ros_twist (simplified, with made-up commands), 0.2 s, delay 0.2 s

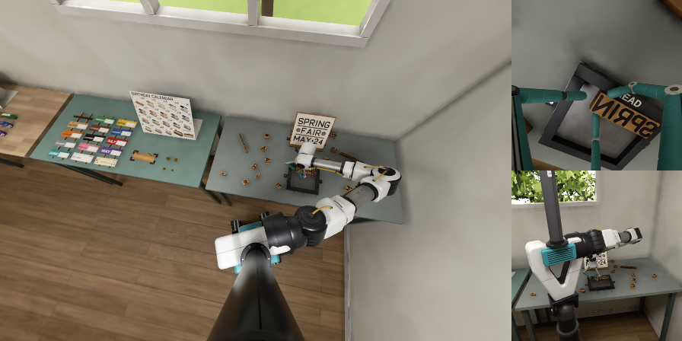R 389 -403 5, -1 -2 -100, -40 -92 2, 42, tips 0 -26 171, 25 13 172, -26 12 172. Base. Camera 31 -24 1125, 35 -8 -93, -24 -97 0

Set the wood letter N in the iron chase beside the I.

twist: {linear: {x: 0.001, y: -0.002, z: 0.055}, angular: {x: 0.00, y: 0.00, z: 0.00}}
gripper: {position: 0.054}
thumb: {thumb_x: 0.000, thumb_y: -0.007, thumb_z: 0.001}
index: {index_x: 0.006, index_y: 0.005, index_z: 0.001}
middle: {middle_x: -0.010, middle_y: 0.005, middle_z: 0.001}
cmd_vel: {linear: {x: 0.000, y: 0.000}, angular: {z: 0.00}}
